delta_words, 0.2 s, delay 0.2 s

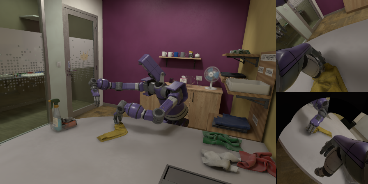R -370 484 1539, 4 100 -8, 44 -9 -89, 46, tips 15 16 125, 21 77 126, 4 78 126, -13 78 122. L -141 600 1355, 0 100 0, 44 0 -90, 0, tips 16 -48 120, 26 -58 125, 5 -58 123, -13 -56 122. Base. Camera 617, 1 22 97, 100 -4 0

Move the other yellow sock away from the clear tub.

R right 0 close 1t500501500i500500500m500499500r500500500 L right 1 near 2t504474486i494520491m500510496r500503500 B500500500
